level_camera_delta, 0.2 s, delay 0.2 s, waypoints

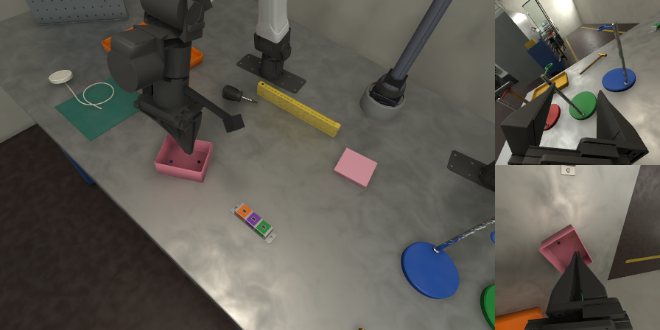R -82 448 333, -14 97 -20, -45 -24 -86, 2. L 519 400 148, -73 17 -66, -42 65 64, 75. Camera 1333, 5 83 56, 100 -7 0

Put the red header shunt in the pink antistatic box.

R485518505500500499499 L500500500
